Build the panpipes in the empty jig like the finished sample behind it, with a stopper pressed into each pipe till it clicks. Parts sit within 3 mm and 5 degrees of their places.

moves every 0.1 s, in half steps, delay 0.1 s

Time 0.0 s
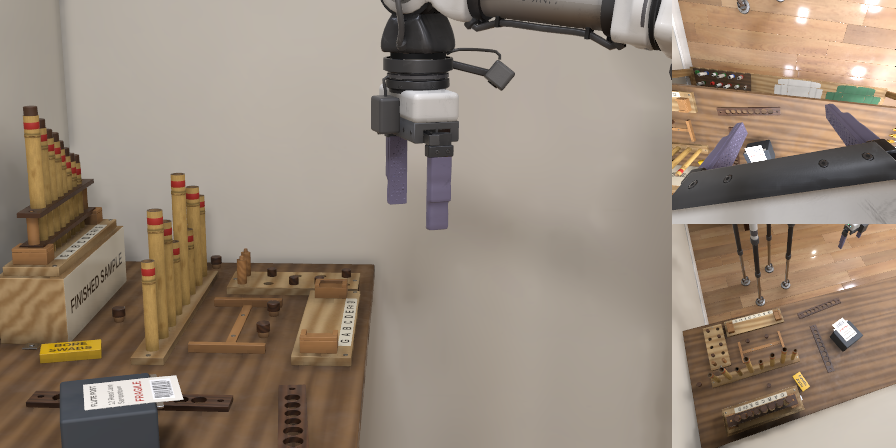C514 R520561500501600500527500404110e598513456

hold
B500499500
B502495500
B504490500
B505485500
B506480500
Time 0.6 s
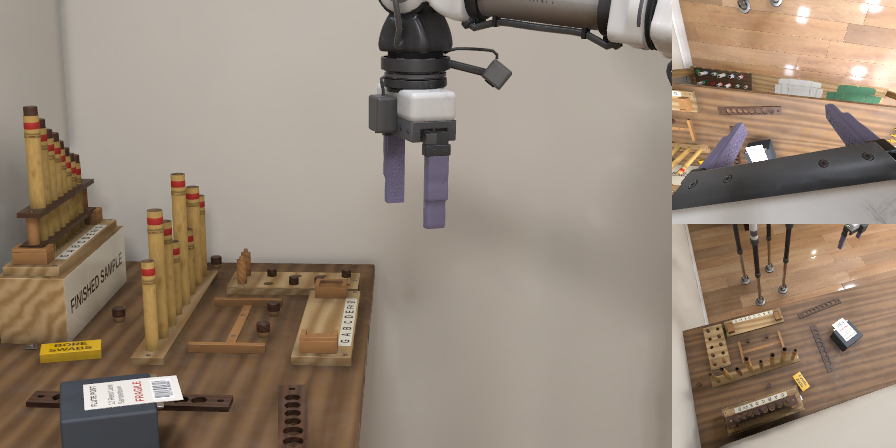C514 R518561502501600500527500404110e595513459

B508475500
B510471500
B511468500
B512465501
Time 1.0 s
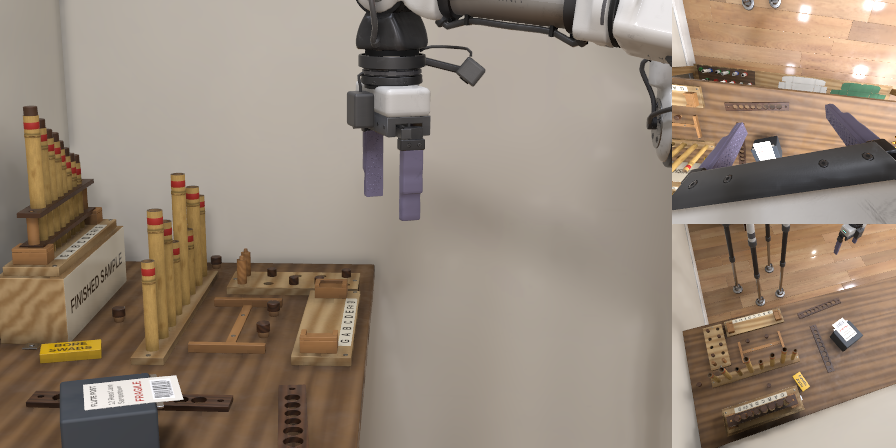C514 R512561512501600500527500404110e588513469

B512462501
B513460500
B514459500
B514458500
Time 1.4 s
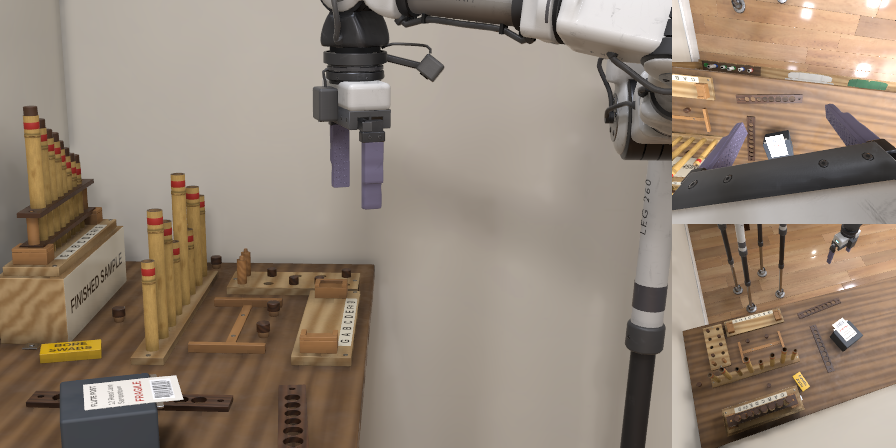C514 R502560526501600500527500404110e578513484

B514457500
B514457500
B514458500
B514460501
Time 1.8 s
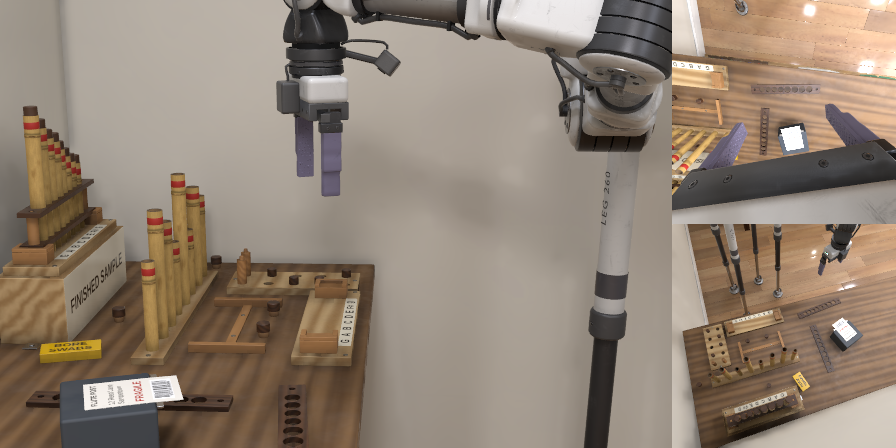C514 R491561543501600500527500404110e567513501

B513462501
B512464500
B511466500
B510470500
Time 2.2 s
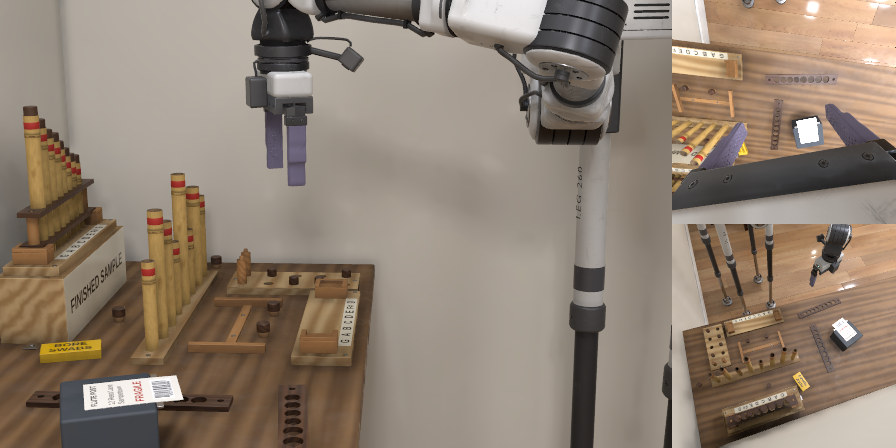C514 R481561557501600500527500404110e558513514

B509474500
B507479500
B505484500
B504488500
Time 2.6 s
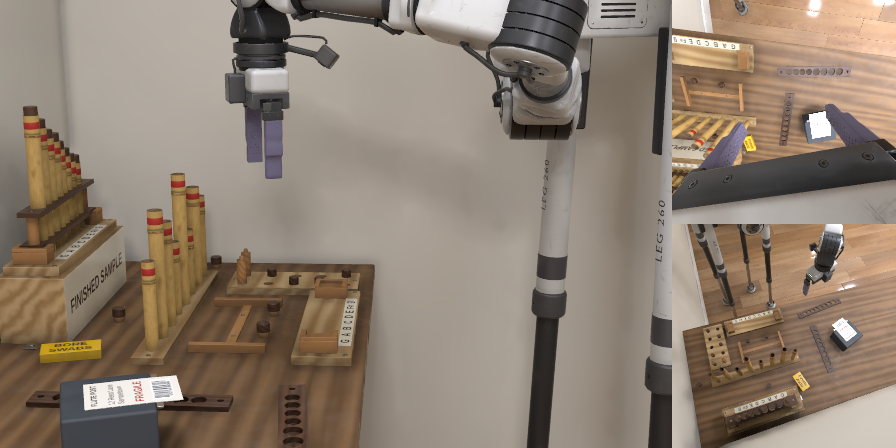C514 R475561566501600500527500404110e552513523

B503493500
hold
hold
hold
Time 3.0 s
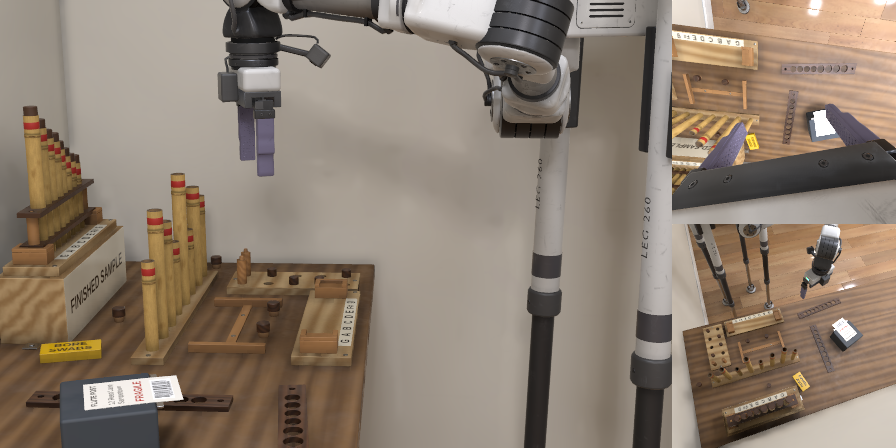C514 R473561568501600500527500404110e551513524

hold
hold
R500496498500498500460
R503494493500494500460
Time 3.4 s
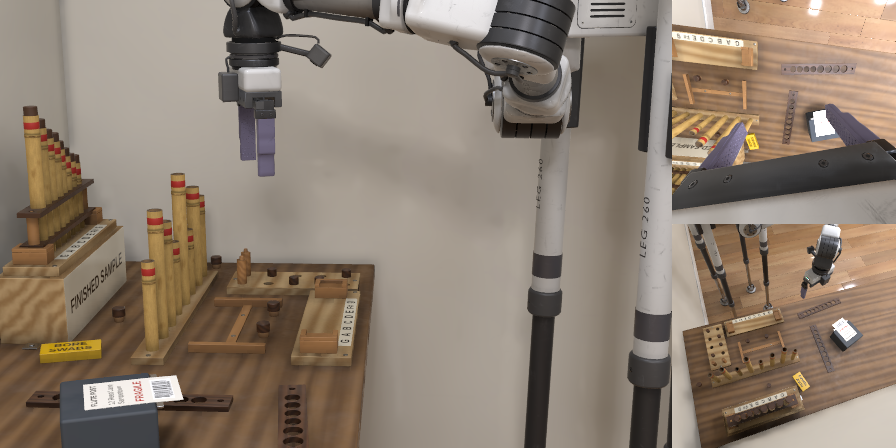C514 R473561568501600500528500404110e551513524

R507510485500486500460
R509536473500478500500
R513562462500460500460
R515580456500444500468
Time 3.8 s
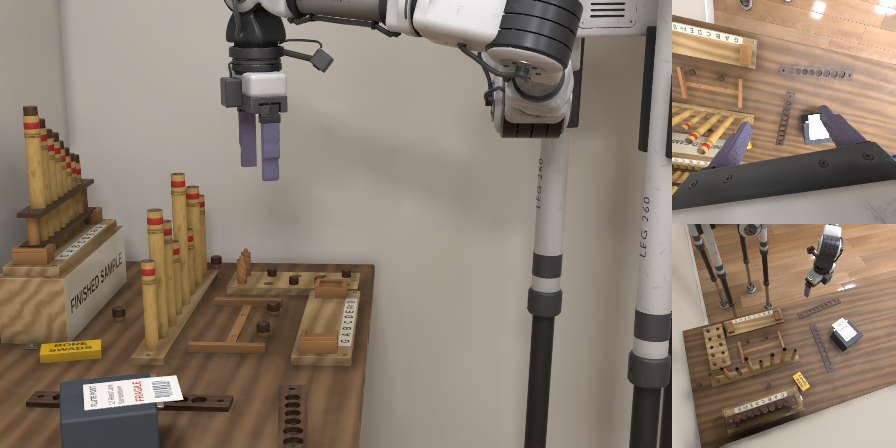C514 R475565564501600500540500409079e555515523

R517592452500442500500
R518596448500446500500
R520598449500450500500
R520598449500450502500
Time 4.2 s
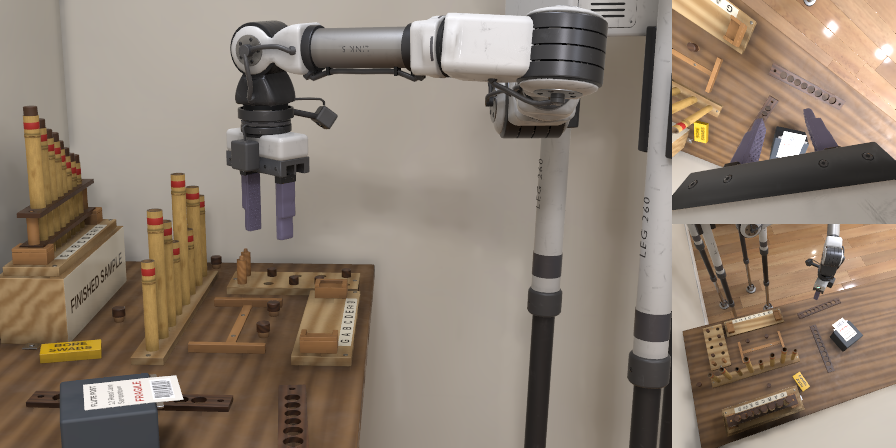C514 R479585553501600500575500433054e563523520

R518598446498448502500
R518598448500446500500
R517598454500444500500
R514598460498442500500
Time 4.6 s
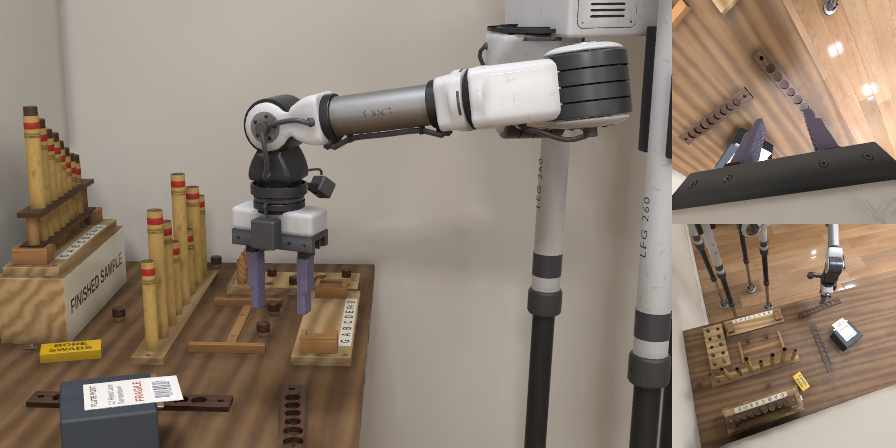C514 R483607542500600501595500468054e568532518

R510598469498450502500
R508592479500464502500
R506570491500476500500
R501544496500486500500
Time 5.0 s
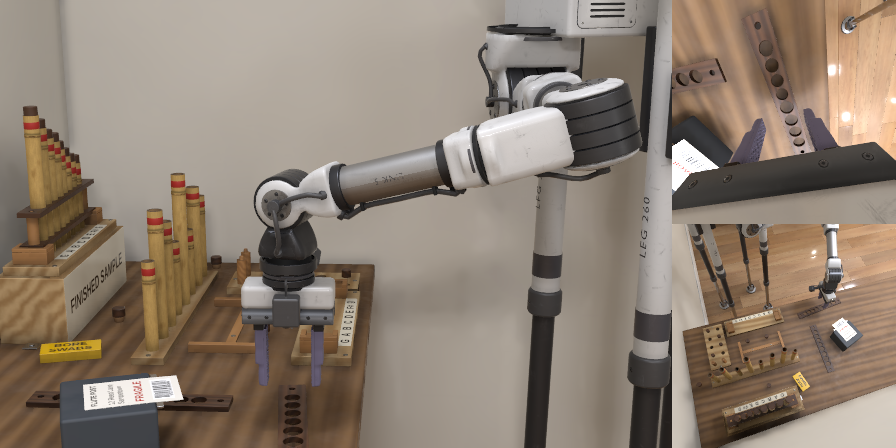C514 R485627537500600500600500501054e568542517

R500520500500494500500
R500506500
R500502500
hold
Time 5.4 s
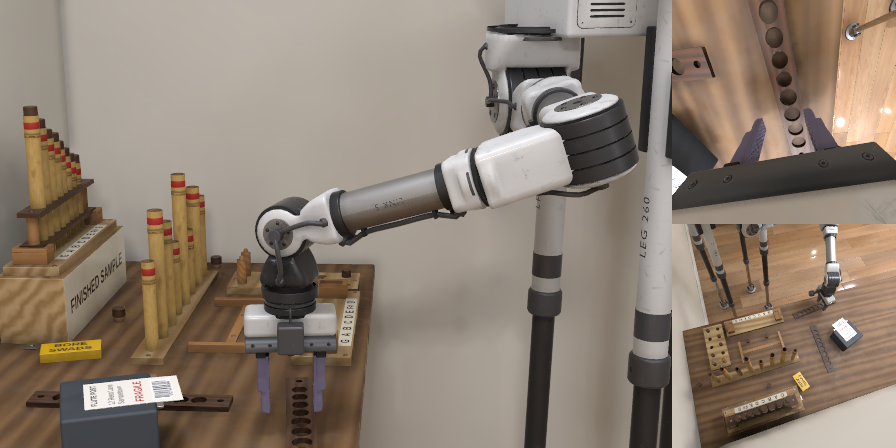C514 R485632537500600500600500505054e568544517

hold
hold
R502488502
R504478509
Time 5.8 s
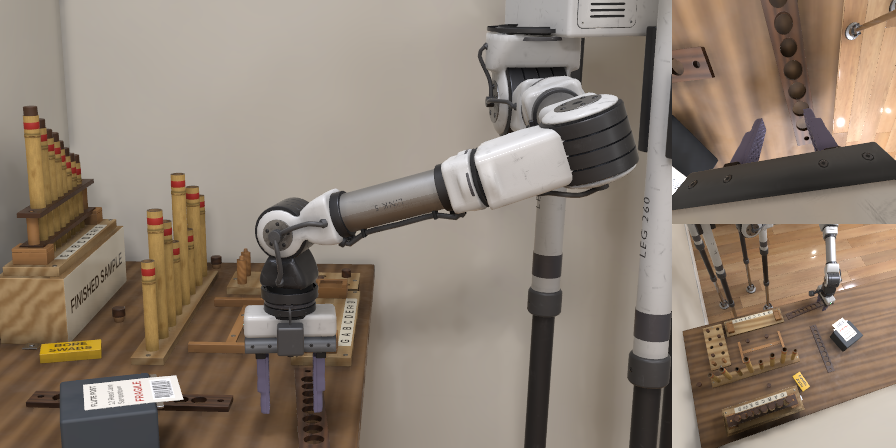C514 R485631537500600500600500505054e568543517

R510480531
R517488552
R522498565
R524506566
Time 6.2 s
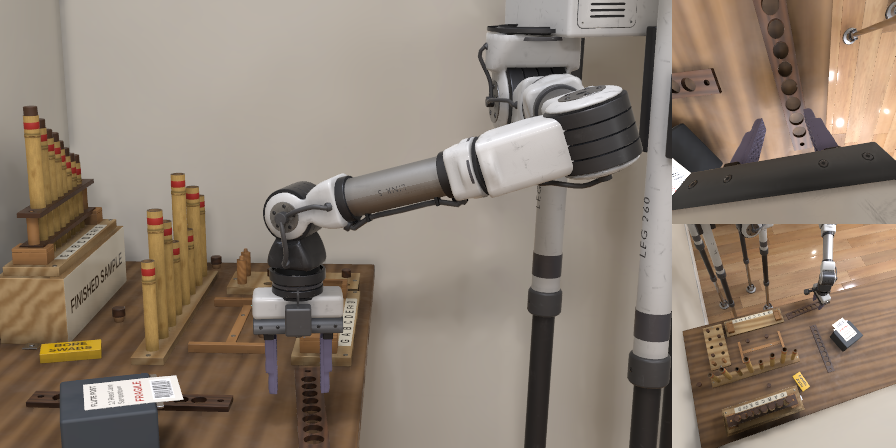C514 R489628547500600500600500505054e569541517

R516514546
R506520522
R501514506
R500506500
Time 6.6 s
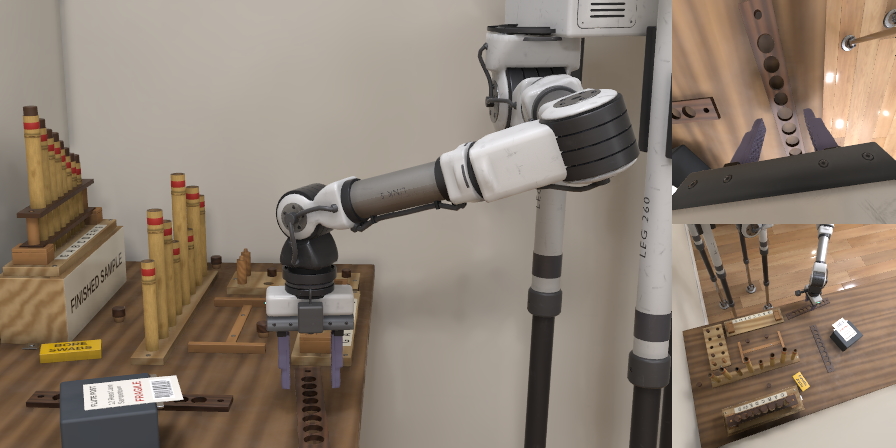C514 R491631553500600500600500505054e568543517

hold
hold
hold
R500510500
R502520500500498500500
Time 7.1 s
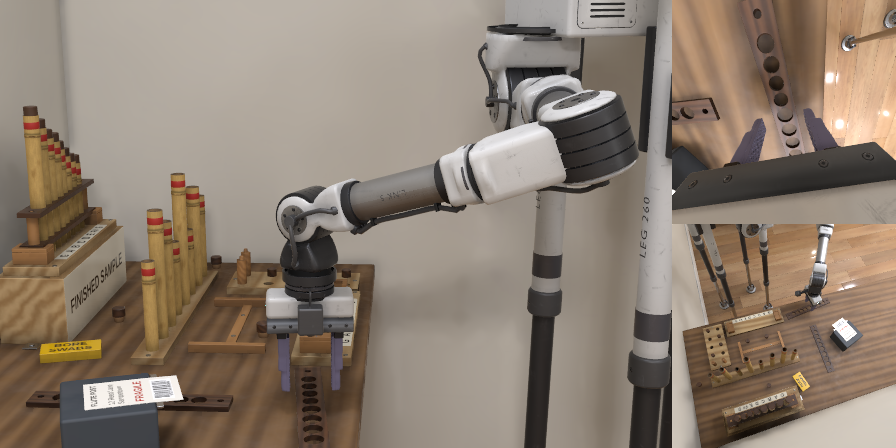C514 R491632553500600500600500505054e568543517

R502530500
R500534500502498500500
R500530502
R498520500e498520502
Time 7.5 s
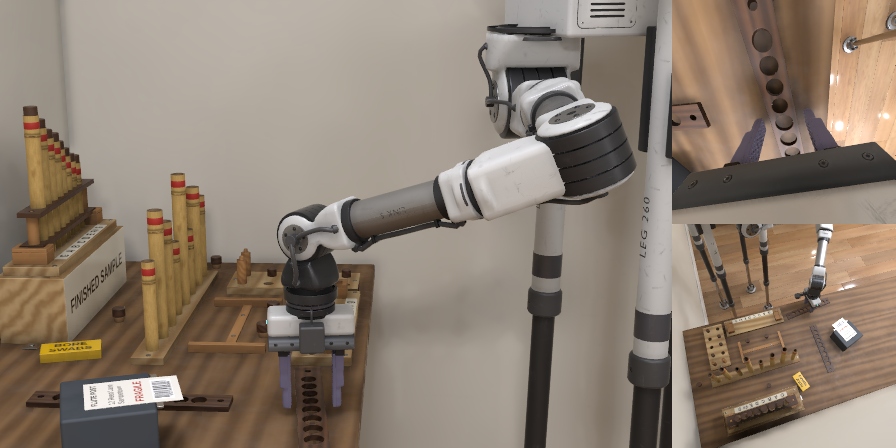C514 R491639553500600501600500507054e567547517

R500510500
hold
hold
R500500500500500500478
hold
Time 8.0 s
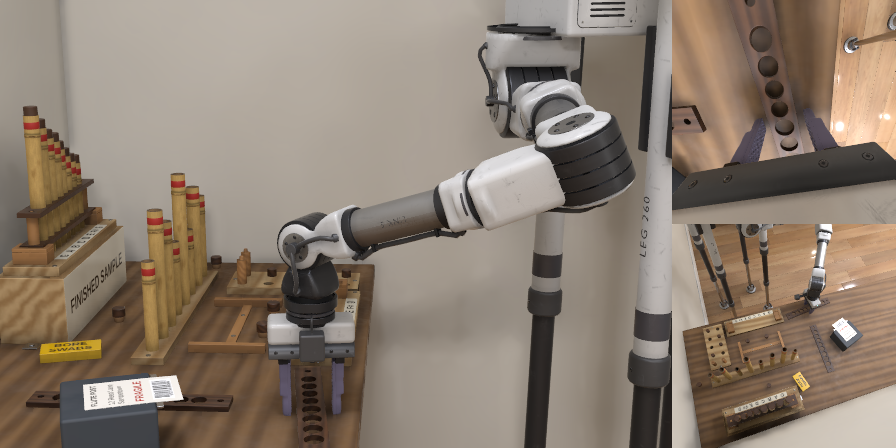C514 R491640553500600501600500507054e567549517

hold
hold
hold
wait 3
R500486500
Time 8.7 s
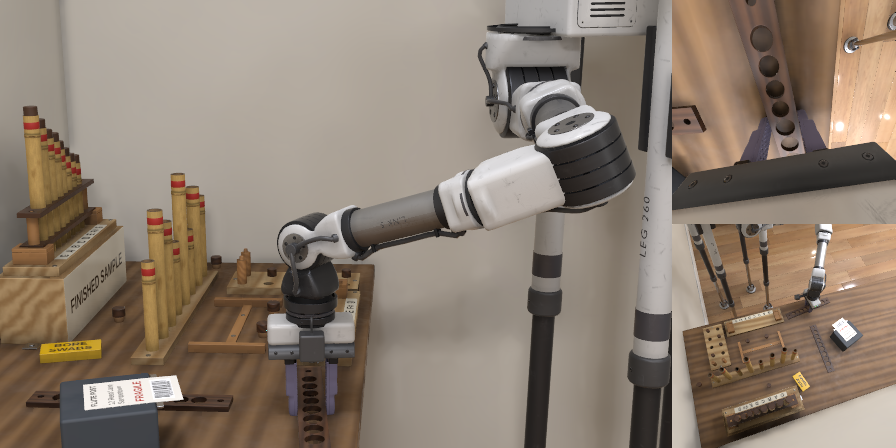C514 R491640553500600501600500507037e567549517

R500470502
R500448510
R499430524500502500500
R502434551500504500500
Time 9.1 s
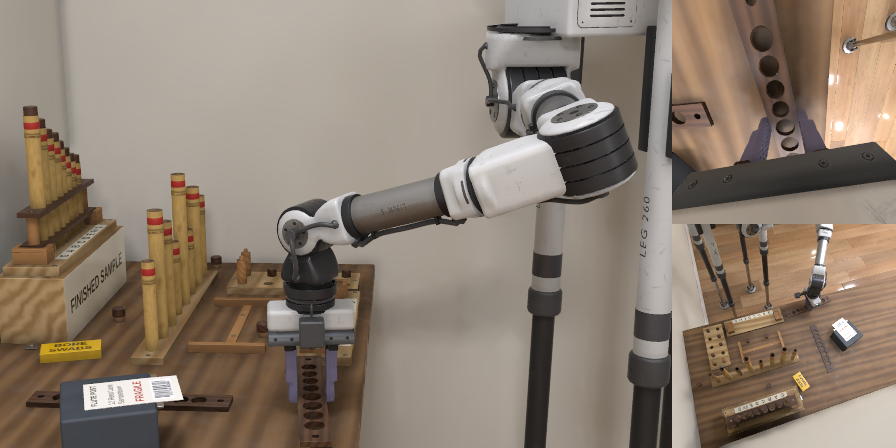C514 R491632555500600501600500506037e568542517

R503452578500506500500
R504474594500506500500
R505490603500506500500e438508506
R506498607e429518509
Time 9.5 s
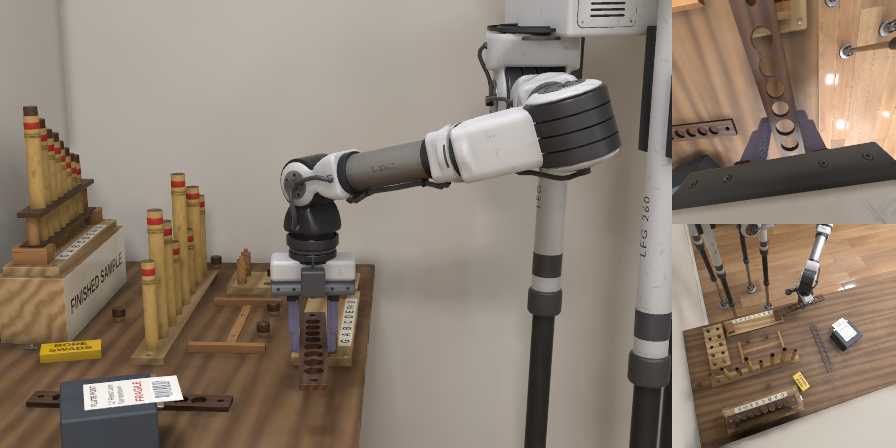C514 R492623572500600500600500502037e558540518

R504500607500504500500e420522513
R504500607502504500500
R504500607502504500500
R506500609500504500500
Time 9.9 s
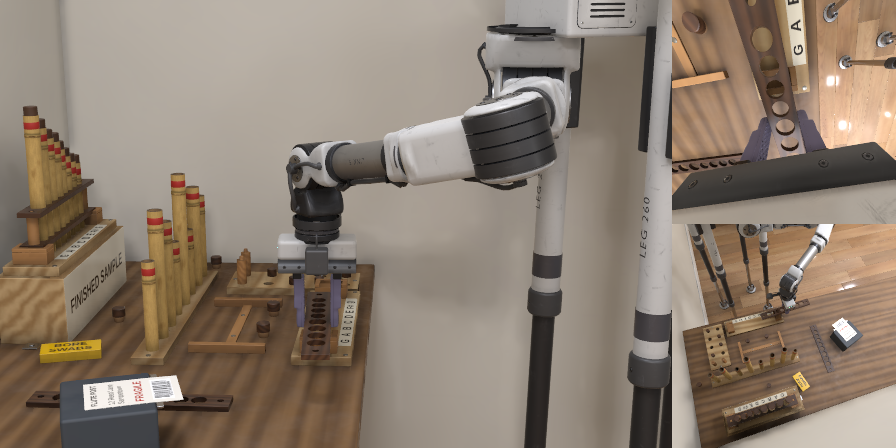C514 R493622595500600501600500499037e539545522

R506500609500504500500
R506502607502506500500
R504502605502506500500e404530563
R504504594500504500500e415530563
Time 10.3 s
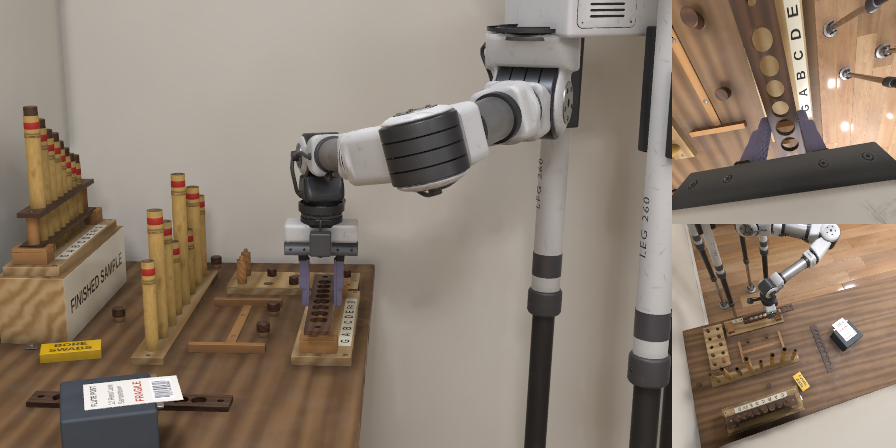C514 R494623618500600500600500496037e516550535

R505508578
R503512549
R500516522
R501512506502502500500
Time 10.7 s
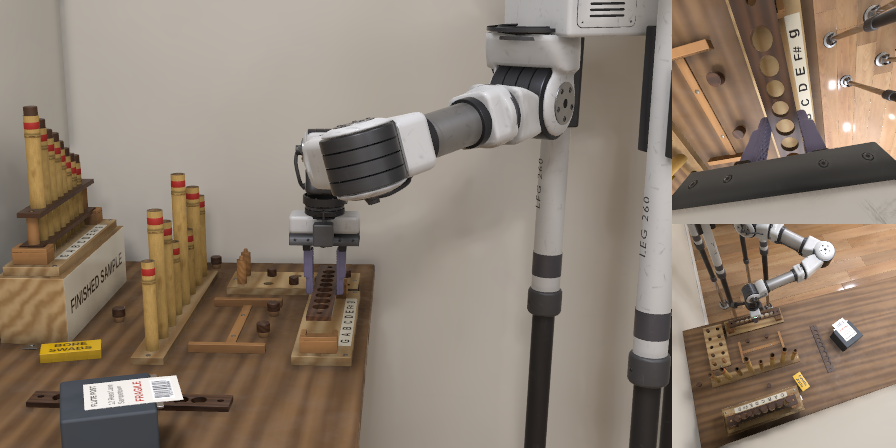C514 R494625632500600500600500494037e506554544

hold
R500500500
hold
hold
hold
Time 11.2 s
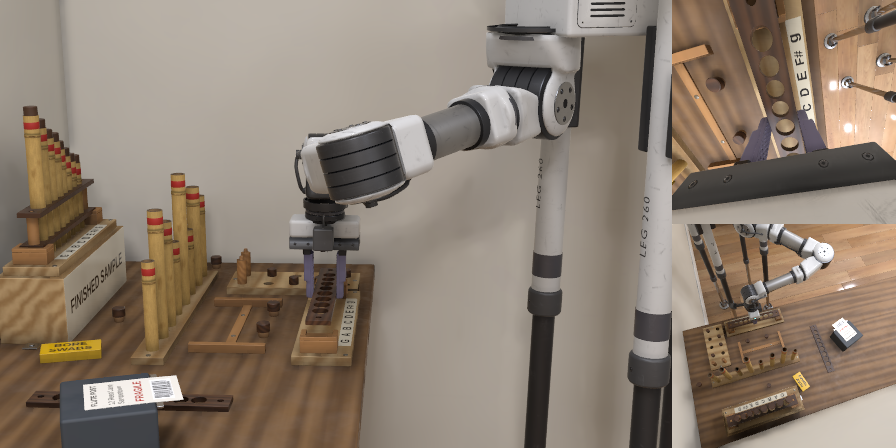C514 R494626633500600501600500494037e506554544

R500506500501500506500
R500512500501500515500
R498514500501500518500
R498512500501500518500
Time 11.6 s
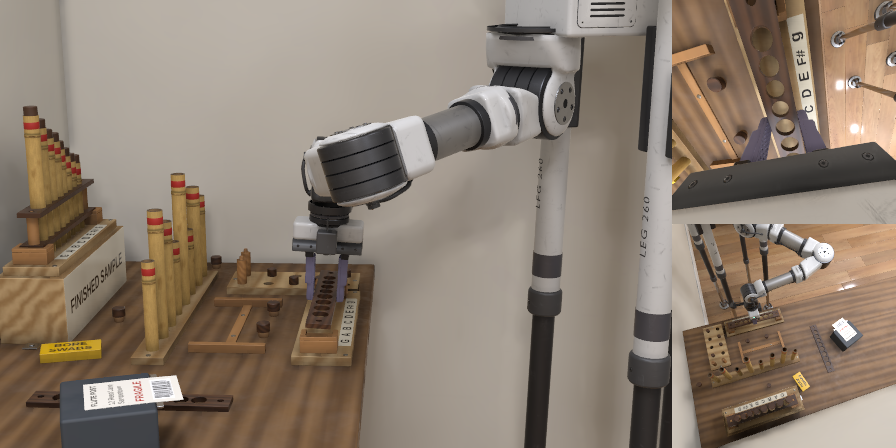C514 R494628633491600501599509494037e507555543

R500510500
R500508500
R502504500
R506502499
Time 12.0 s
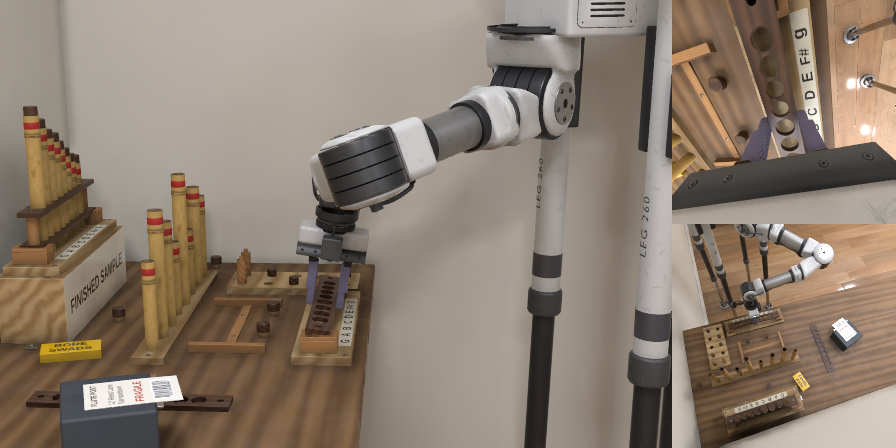C514 R494630633487599502599513494037e507555543

R506504499500500492500
R502506500499500482500
R500508502498500479500
R498508502499500485500
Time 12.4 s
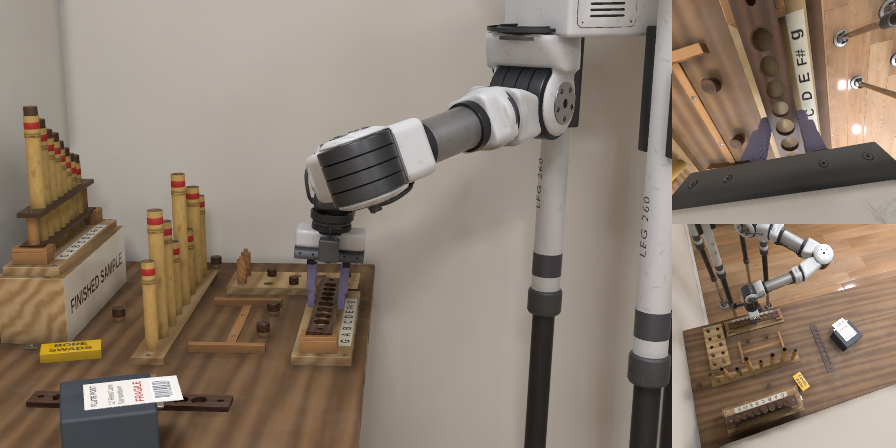C514 R495631633497600501600503494037e506556544

hold
R498502500500500498500
hold
hold
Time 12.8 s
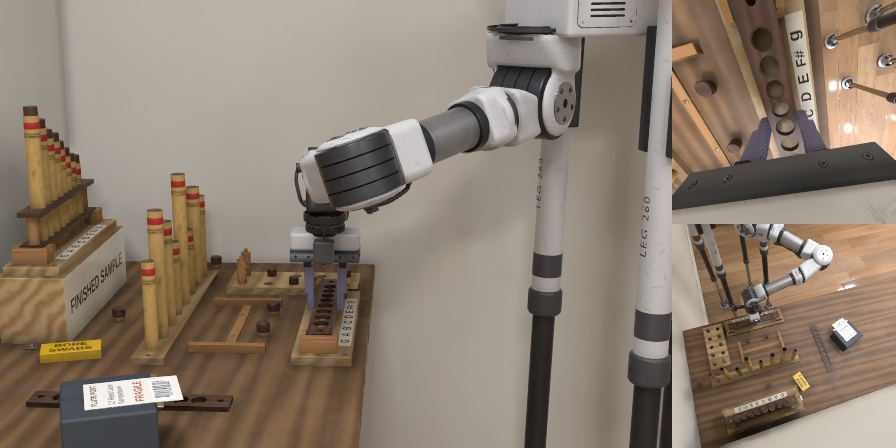C514 R495631633500600501600500494037e506556545

R498502500500500500513
hold
hold
hold
R500498500
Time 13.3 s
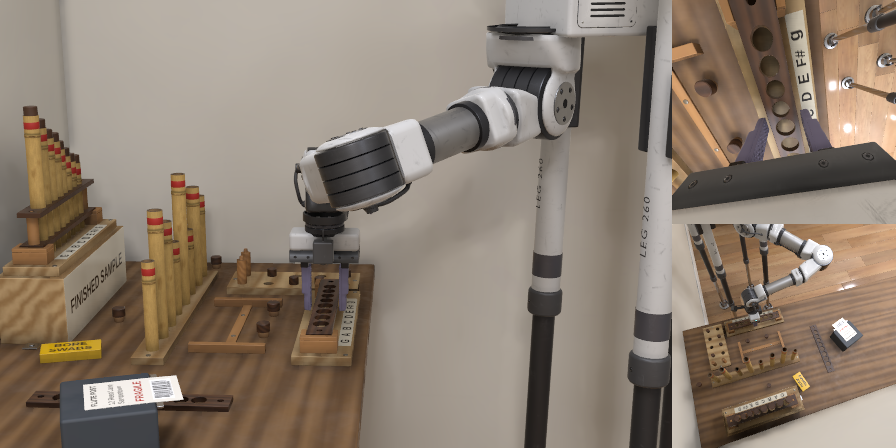C514 R494631633501600501600499494050e505556545

R500488500
R500476500500500502482
R495468505
R489466516
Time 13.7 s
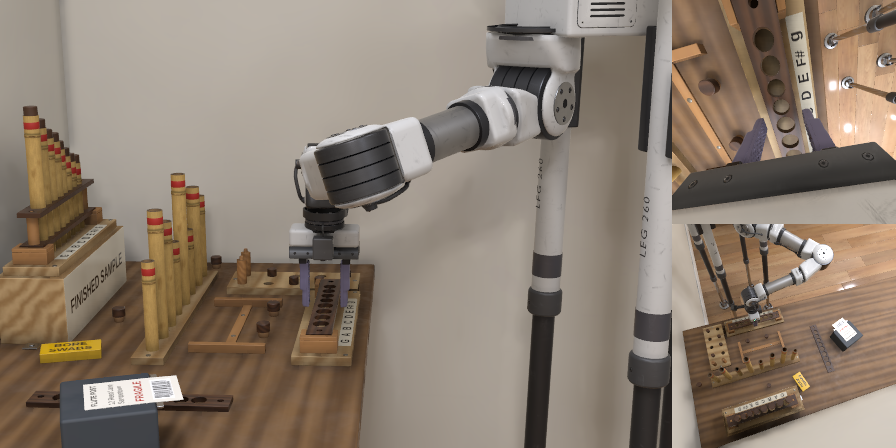C514 R494628633500600500600500493050e505554545

R472472539
R456476561
R445482577e446506569
R440486582
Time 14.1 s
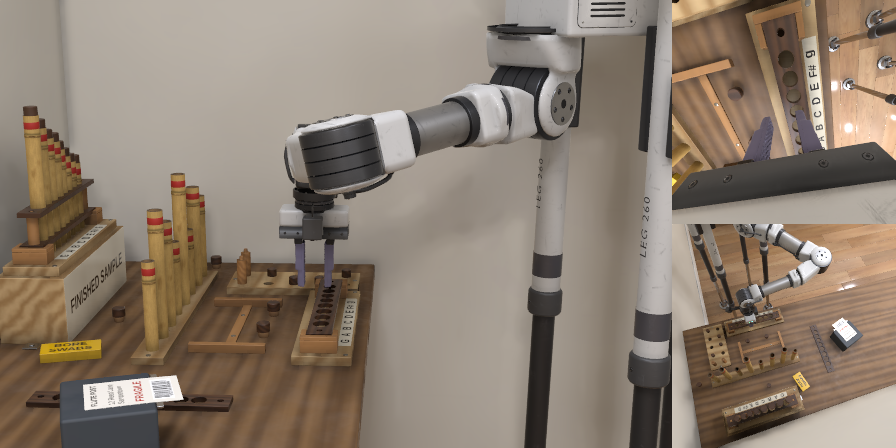C514 R487622643500600500600500494032e496553556

R439488584
R439486584
R440486582502500500500
R440488582
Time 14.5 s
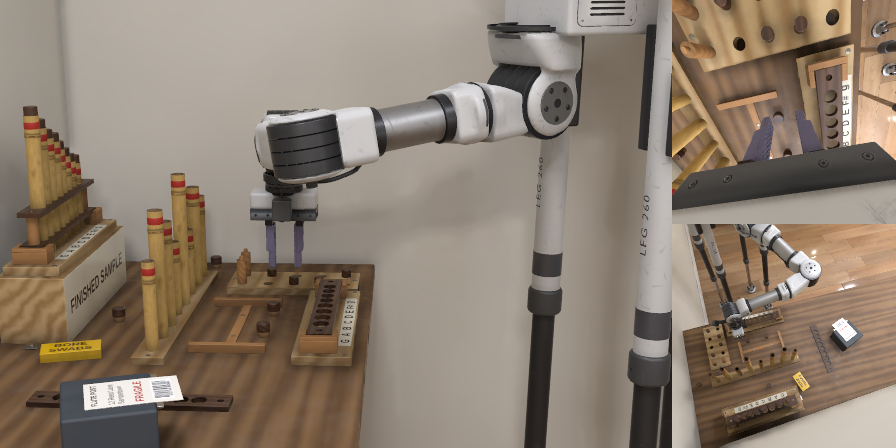C514 R474619661500600500600500494032e486552574

R439488584
R441488582
R448492571
R456498559
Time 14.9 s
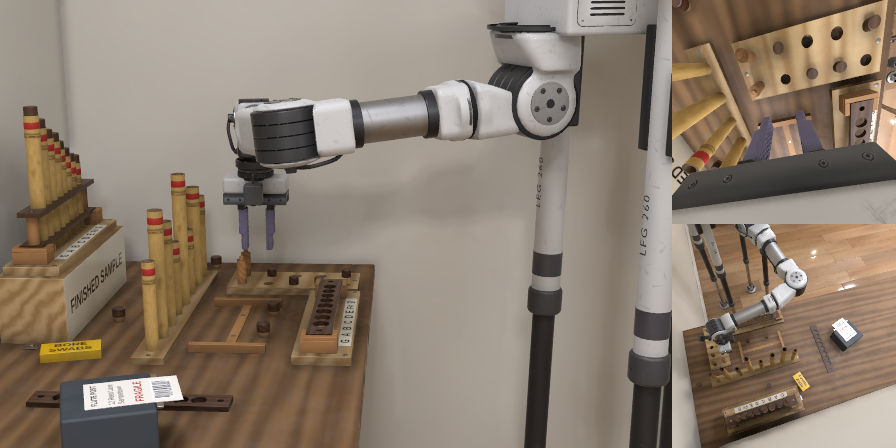C514 R461617679501600500600499493032e480551593

R471508535
R487512516
R495510503
hold
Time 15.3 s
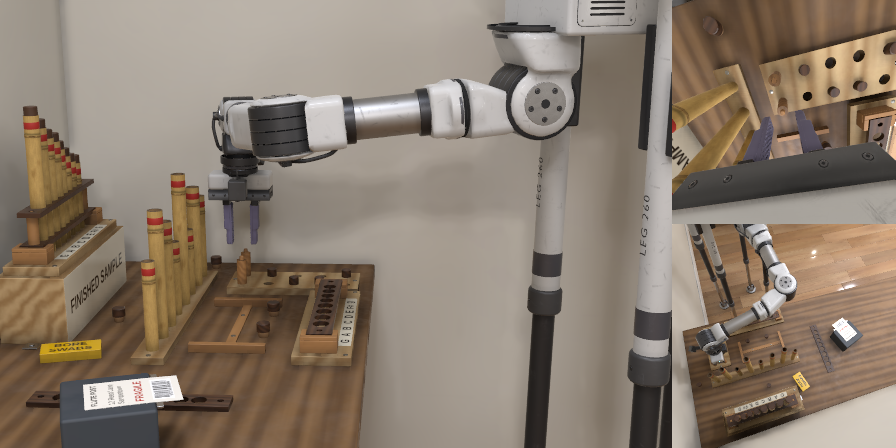C514 R455618685500600500600500494032e480552599

hold
hold
R500514500
R498528500
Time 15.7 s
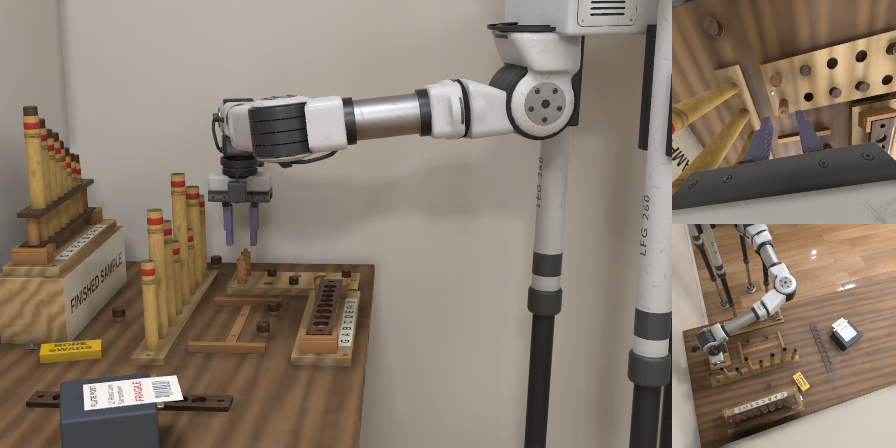C514 R455620685500600501600500494032e480552599

R498542500e504530501
R500548500e504532503
R500544500
R500532500
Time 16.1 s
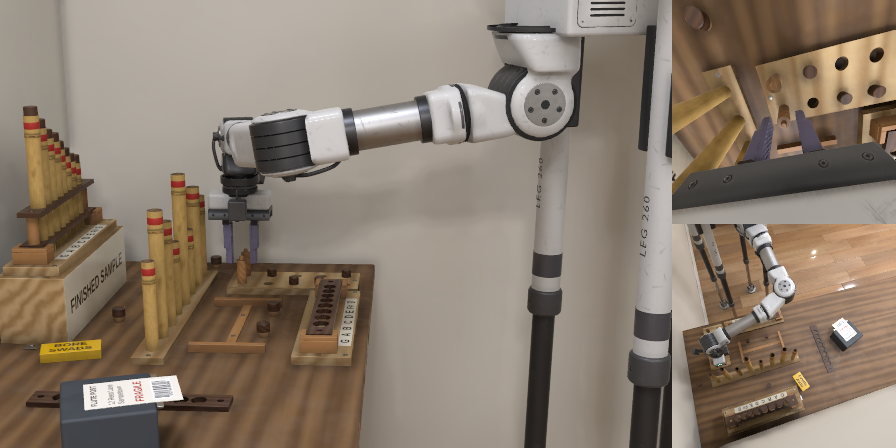C514 R455629685500600501600500493032e480558599

R500518500
hold
hold
R500500498500500500481
hold
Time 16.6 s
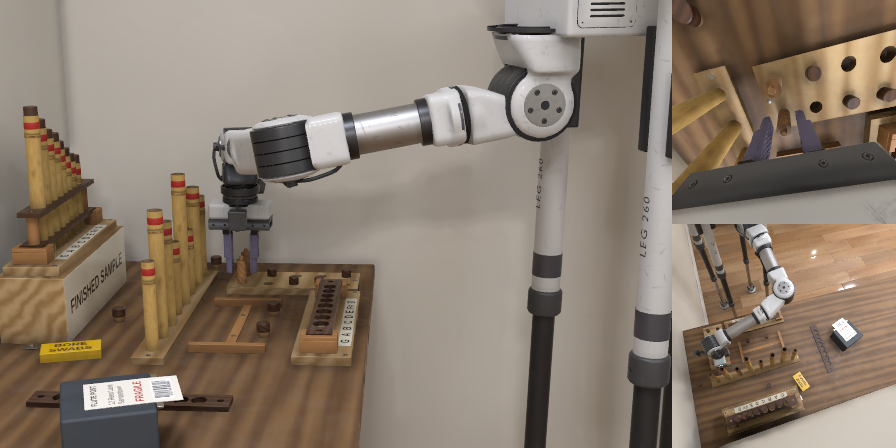C514 R455631685500600501600500493032e480559599

R500500500
hold
hold
hold
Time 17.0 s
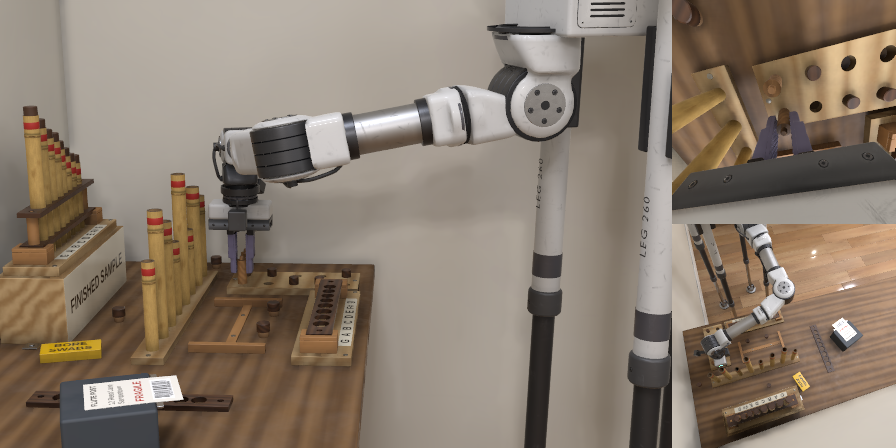C514 R455631685500600501600500493017e480559599

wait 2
R500488500
R500476498
R505470487
R512472472
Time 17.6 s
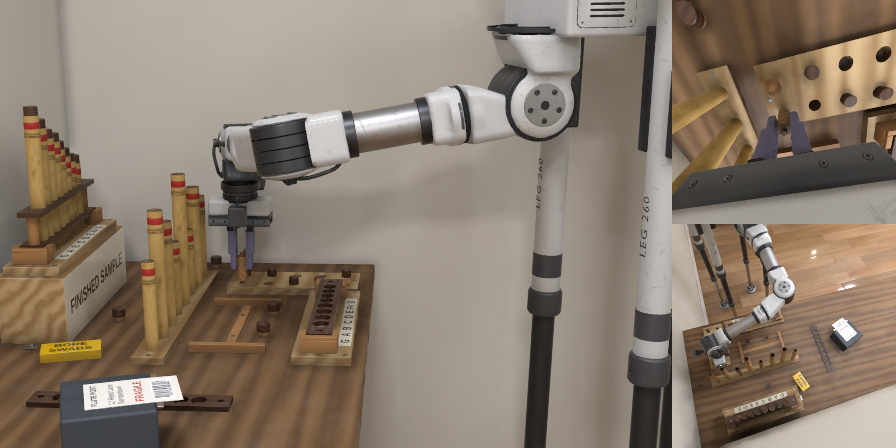C514 R455628685500600501600500493017e480557598

R522476447
R533482425
R540486410
R543488404
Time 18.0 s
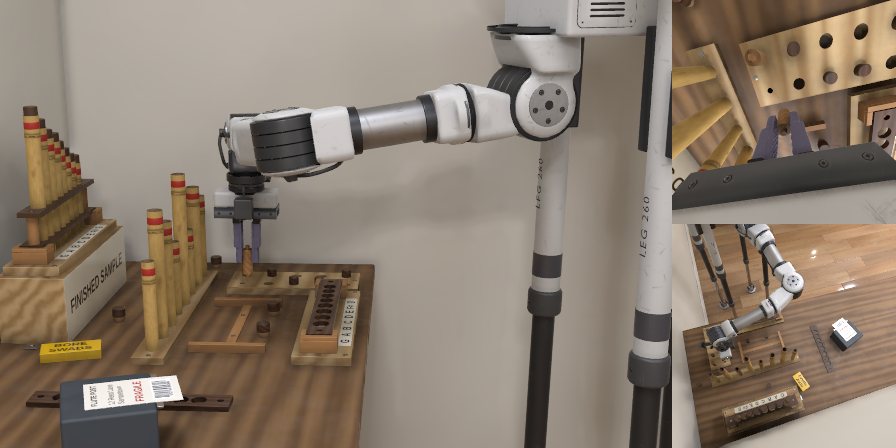C514 R461623672499600501600501494017e483554582

R543490404
R543490404e543498404
R543490402
R541490402
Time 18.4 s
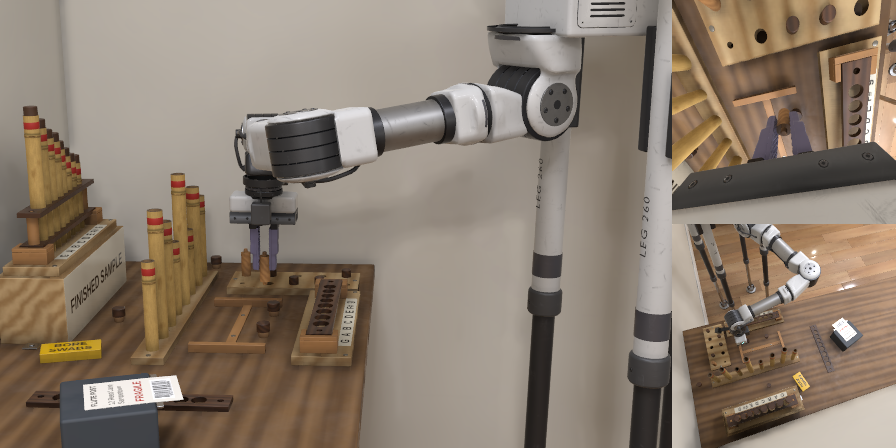C514 R470621651500600501600501493017e492553561

R541492404
R543490404
R543490402
R541490402
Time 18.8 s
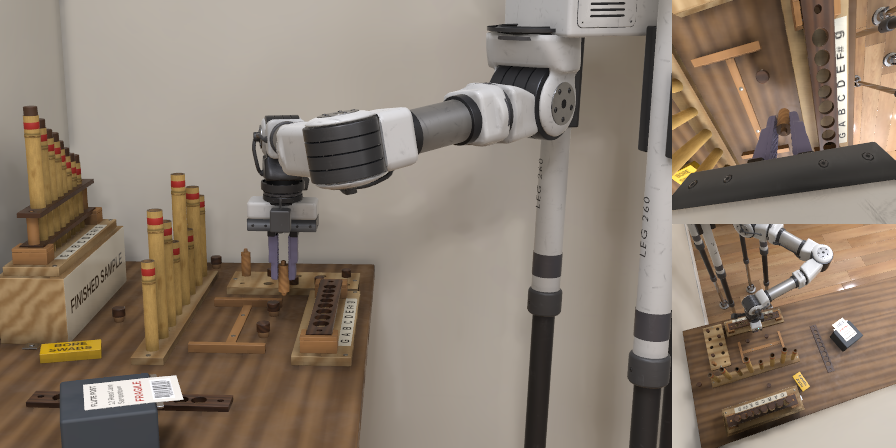C514 R480618630500600501600501493017e508549541

R541492404
R542494408e596486435
R536496417e592490446
R530500430e575492457
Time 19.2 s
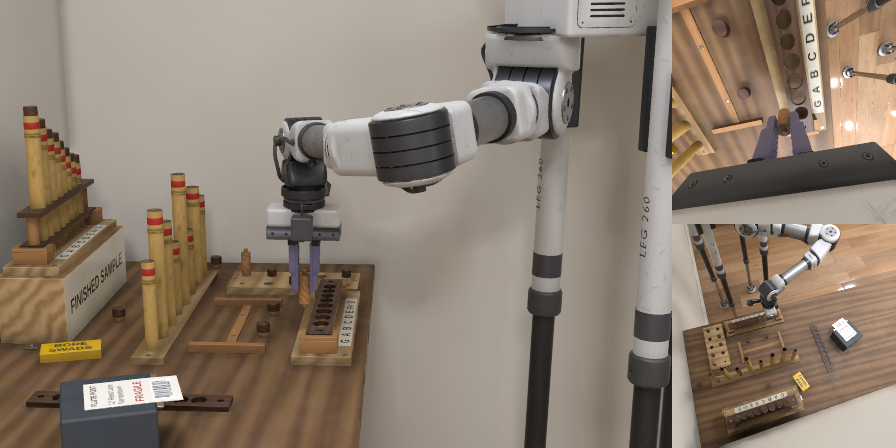C514 R489617610500600501600500494017e529546527

R518508457e549498479
R508512479498500500500
R501510492
R500504498
